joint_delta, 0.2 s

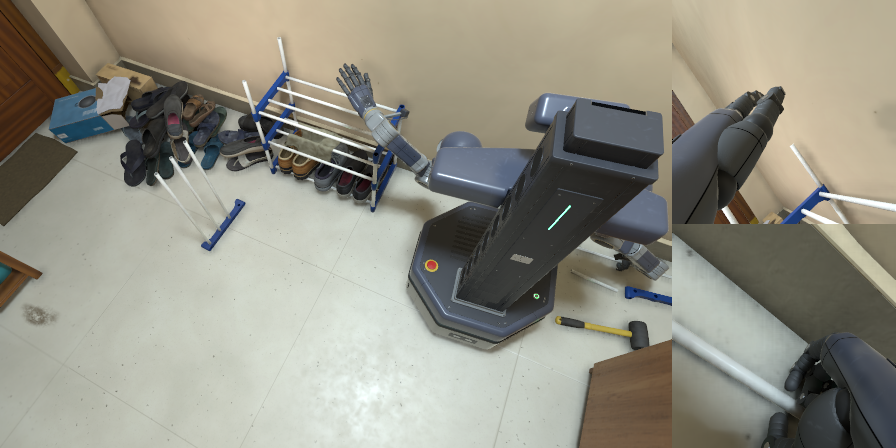R joints 64 34 46 20 16 -53 -110, 298 -572 -5, 0 1 -100, 100 -6 0, 12, tips 18 27 106, 17 66 107, 6 43 74, -10 40 66, -22 39 60. L joints 30 33 48 124 26 -72 -36, 330 599 580, 54 56 -62, -44 -44 -78, 29, tips 55 -104 74, 27 -143 97, 4 -153 102, -18 -145 97, -40 -123 85. Torso joints 20. Base. Camera -679 264 1586, 44 20 -88, 33 -94 -5

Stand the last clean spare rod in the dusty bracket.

R504501500493498505497495t499504501i501496501m500500499l500500500 L500501499501499499500499t500500500i500500500m500500500r500500501 B500500500
